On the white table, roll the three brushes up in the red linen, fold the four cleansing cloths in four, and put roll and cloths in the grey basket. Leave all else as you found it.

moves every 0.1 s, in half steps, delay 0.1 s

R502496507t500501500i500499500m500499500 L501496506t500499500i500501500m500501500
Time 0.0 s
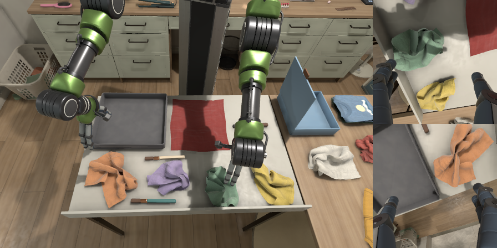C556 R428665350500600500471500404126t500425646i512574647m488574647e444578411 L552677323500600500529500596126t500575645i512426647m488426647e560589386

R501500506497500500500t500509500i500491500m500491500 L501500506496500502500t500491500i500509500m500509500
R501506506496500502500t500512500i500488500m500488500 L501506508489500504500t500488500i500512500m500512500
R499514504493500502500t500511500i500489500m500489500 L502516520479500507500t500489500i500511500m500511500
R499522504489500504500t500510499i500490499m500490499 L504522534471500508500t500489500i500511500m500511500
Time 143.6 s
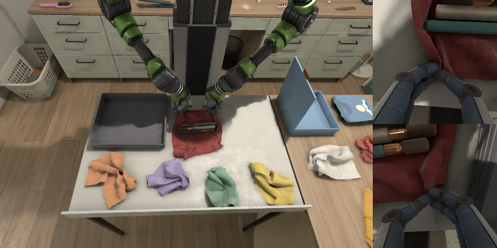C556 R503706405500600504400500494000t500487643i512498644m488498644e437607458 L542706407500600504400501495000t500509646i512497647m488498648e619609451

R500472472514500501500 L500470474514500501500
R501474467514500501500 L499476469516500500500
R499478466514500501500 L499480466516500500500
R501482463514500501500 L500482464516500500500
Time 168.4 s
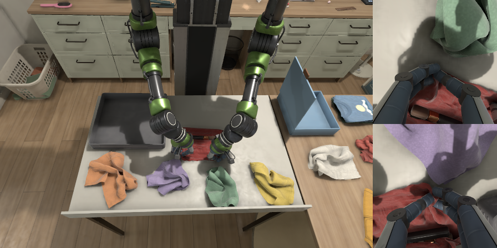C556 R504710347498600500401499515000t500491645i512503647m488502646e468622428 L544710342502600500406502466000t500506644i512500645m488493645e582623426

R496468512500498500500 L503468512500504500500
R496468515 L505466517502506501500
R495472516500496500500 L503468518500510503500
R496474518501494498500 L504470521500512503500
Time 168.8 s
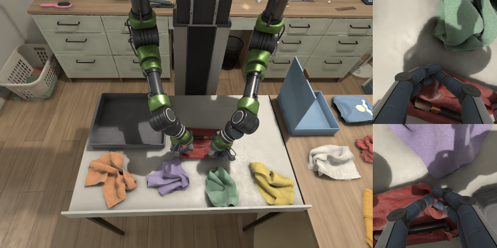C556 R504705349499600500401499514000t500491645i512503647m488502645e467622432 L544704344502600500405502468000t500506644i512500645m488493645e583622429

R496478518501492498500 L504474524500516503500
R496482518501490498500 L505478522500516503500
R496486515 L505482519502514501500
R496490512500494500500 L503488515502512501500
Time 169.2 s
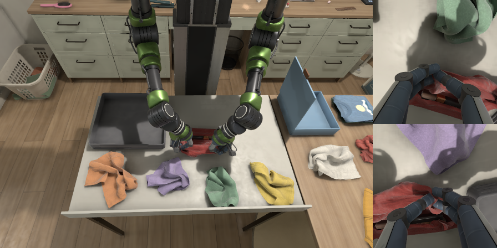C556 R503701352499600500400499510000t500491645i512503647m488502645e467621434 L545700347500600500403500476000t500506644i512500645m488493645e584622433

R497494508500496500500
L503498505500504500500
R498500503
L503500502
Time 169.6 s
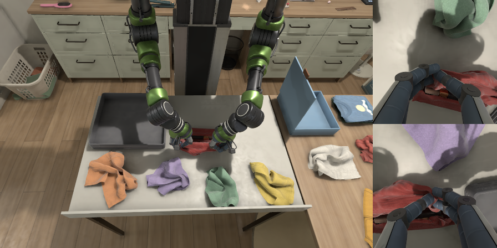C556 R503700353500600500400500508000t500491645i512503647m488502645e467621435 L545699349500600500402500480000t500506644i512500645m488493645e584622433

hold
hold
R498498506499506502500 L501496506498496499500
R498494509497512500500 L500494510497492500500
R498490516496518499500 L499490517496486499500
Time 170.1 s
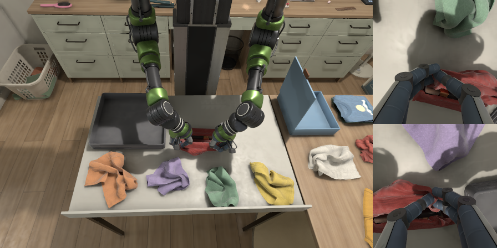C556 R503700353500600500400500509000t500491645i512503647m488502645e467621435 L545699349500600500402500479000t500506644i512500645m488493645e584622433

R498486522496524499500 L500486523493482499500
R499484524493526499500 L500484526493480499500
R500484526493528499500 L499484527493480499500
R500488526493530499500 L500488528493480499500
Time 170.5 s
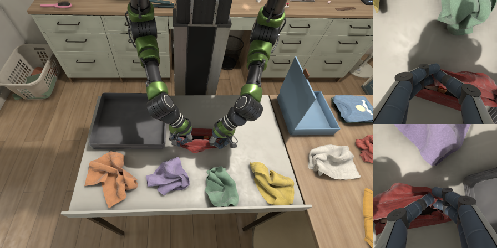C556 R503698356500600497403501523000t500491645i512503647m488502645e464619443 L545696353500600496405499469000t500506644i512500645m488493645e587621440

R500490526493530499500 L499488527493480499500
R500492526493530499500 L499490527493478499500
R500492526491530498500 L499492527493478499500
R500494526492530497500 L499492527492478501500
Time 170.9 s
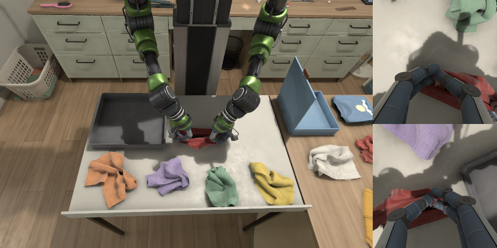C556 R503696360500600493408503538000t500491645i512503647m488502645e460617449 L544695357501600493409498458000t500506644i512500645m488493645e590619447

R499494527492530497500 L499494530493480502500
R499494527494530498500 L499492530493480502500
R500496528494530498500 L499494530493480502500
R499498527494528498500 L500496528493480502500
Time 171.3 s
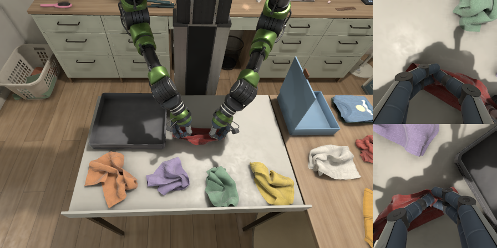C556 R503695364500599490415505553000t500491645i512503647m488502645e454614454 L544693362501599489414495449000t500506644i512500645m488493645e595617452

R501498524494526498500 L501498524493482502500
R499500520495520496500 L499498520496486502500
R500500513497514498500 L500498513496490502500
R498500509497508498500 L501500508
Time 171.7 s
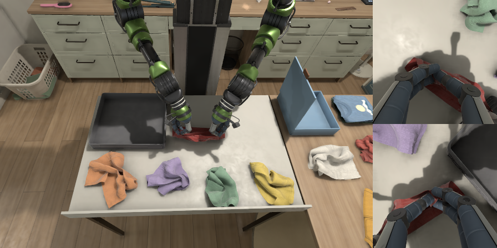C556 R503695367500599487422508562000t500491645i512503647m488502645e450613456 L544693365501599487419493442000t500506644i512500645m488493645e599615454

R499500504
hold
hold
hold
